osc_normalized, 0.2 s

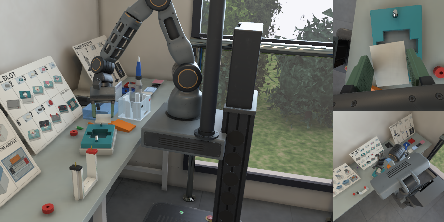R 336 186 116, -20 45 -87, 91 41 1, 57. Base. Camera -199 1250 605, 24 -90 -37, -96 -27 4

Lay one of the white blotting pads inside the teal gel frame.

[0.036, 0.094, -0.149, -0.002, -0.004, -0.097, -0.16, 0.000, 0.000, 0.000]
